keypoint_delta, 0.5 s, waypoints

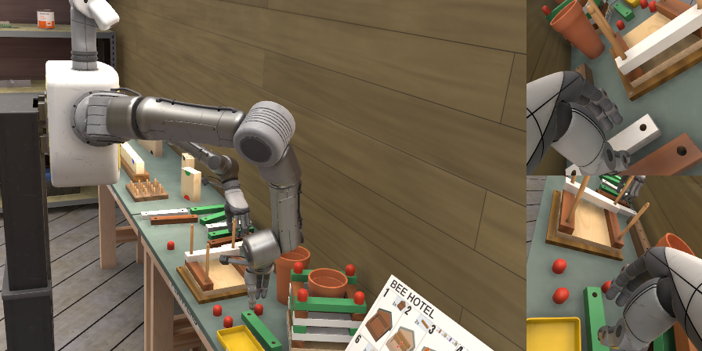R 26 812 1343, 0 100 0, 8 0 100, 35, tips 14 25 134, 25 76 135, 6 76 135, -11 77 131. L -48 858 1860, 0 100 0, -52 0 86, 36, tips 14 -25 134, 25 -77 135, 7 -77 135, -11 -78 131. Camera 926, 2 33 94, 100 -7 0

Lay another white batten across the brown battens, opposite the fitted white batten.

R500500499499500505499500496t500500499i500500500m500500500r500500500 L539518506500499501503499502t500500500i500500500m500500500
